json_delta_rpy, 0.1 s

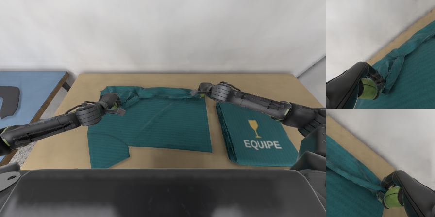R 508 -221 32, 13 -1 -99, 99 -2 13, 0, tips 16 48 120, 21 60 125, 4 57 124, -12 54 121, -28 56 109. L 426 245 49, 24 0 -97, -97 0 -24, 0, tips 17 -49 121, 20 -58 127, 5 -52 124, -12 -48 122, -28 -51 110. Base. Head 0 57. Camera 91 0 547, 54 0 -84, 0 -100 0

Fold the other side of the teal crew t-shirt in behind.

{"right": {"position": {"x": 0.9, "y": -3.3, "z": 0.1}, "rotation": {"roll": -0.1, "pitch": -0.3, "yaw": 0.4}}}
